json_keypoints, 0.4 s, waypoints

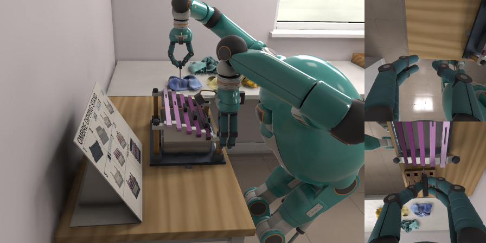R 467 -197 273, -1 -11 -99, 100 0 -1, 7, tips 0 -13 145, 12 11 147, -12 11 146. L 388 367 229, 0 0 -100, 1 -100 0, 27, tips 0 23 146, 12 -22 147, -12 -21 146. Base. Camera 562 1111 648, -8 -89 -44, -100 7 3
{"right": {"points": [467.7, -183.3, 392.3, 453.4, -196.9, 273.2, 480.0, -196.8, 273.0], "thumb": [0.0, -12.7, 144.9], "index": [11.5, 10.9, 146.6], "middle": [-11.5, 11.3, 146.1]}, "left": {"points": [387.9, 367.0, 348.9, 388.0, 343.5, 228.9, 387.6, 390.5, 228.9], "thumb": [0.0, 22.6, 145.6], "index": [11.5, -21.6, 146.8], "middle": [-11.5, -21.3, 146.5]}, "base": [0.0, 0.0, 0.000]}

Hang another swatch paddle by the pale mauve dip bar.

{"right": {"points": [490.0, -84.5, 401.9, 478.6, -105.9, 283.9, 498.6, -105.9, 283.7], "thumb": [0.0, 2.3, 137.9], "index": [11.5, -1.0, 141.7], "middle": [-11.5, 0.0, 141.7]}, "left": {"points": [387.8, 367.4, 349.1, 387.9, 343.7, 229.1, 387.5, 390.9, 229.1], "thumb": [0.0, 22.6, 145.7], "index": [11.5, -21.9, 146.3], "middle": [-11.5, -21.4, 146.0]}, "base": [-0.3, -0.1, 0.000]}
